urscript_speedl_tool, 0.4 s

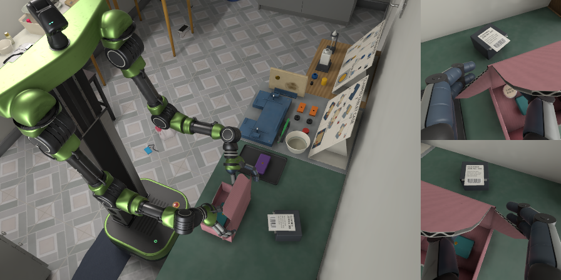R -14 1345 548, 76 64 -10, -3 -12 -99, 55, tips 0 -37 146, 12 35 147, -12 35 147. L 74 1346 732, 56 64 -53, -75 12 -65, 55, tips 0 37 145, 12 -35 146, -12 -35 147. Base. Camera 2323, -6 81 59, 100 7 0

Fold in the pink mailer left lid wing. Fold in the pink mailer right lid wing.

speedl(in_tool([-0.015, -0.016, -0.014, -0.47, -0.04, 0.45]), a=5) # right
rq_move(193) # right
set_thumb([0.000, 0.039, -0.009]) # right
set_index([0.000, -0.030, -0.005]) # right
set_middle([0.000, -0.028, -0.005]) # right
speedl(in_tool([-0.013, 0.016, -0.013, 0.47, -0.04, -0.46]), a=5) # left
rq_move(206) # left
set_thumb([0.000, -0.047, -0.010]) # left
set_index([0.000, 0.036, -0.007]) # left
set_middle([0.000, 0.037, -0.006]) # left
set_base([0.000, 0.000, 0.000])
